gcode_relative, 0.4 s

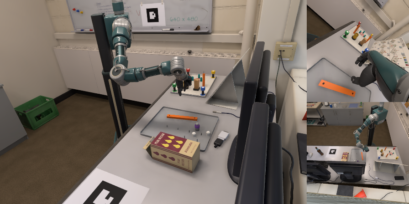R 370 -462 889, 0 1 -100, 47 88 1, 42, tips 15 18 125, 23 75 125, 6 75 125, -10 40 66, -21 40 59. Base. Camera 174 -1490 1420, 2 87 -49, 99 -8 -10

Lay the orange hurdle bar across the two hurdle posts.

G91 G1 X-10.6 Y-44.4 Z-79.2 A0.0 B0.0 C3.6 S41.8
